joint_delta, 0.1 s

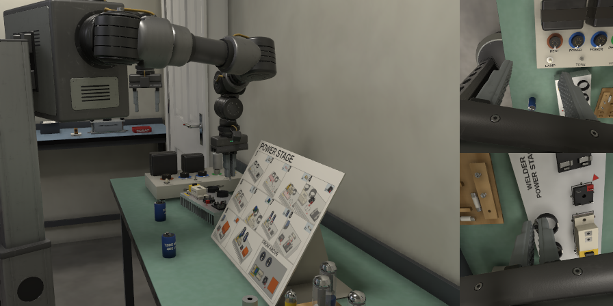R joints 84 9 -106 84 -73 -5 86, 525 -81 127, 2 0 -100, -98 18 -2, 8. L joints 119 40 -118 126 -70 13 48, 438 271 312, 0 0 -100, 82 -57 0, 60. Torso joints 895. Base. Camera -441 -1248 490, 63 76 -19, 77 -64 -1

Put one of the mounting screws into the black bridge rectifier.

R515499466624517483620492 B500500500
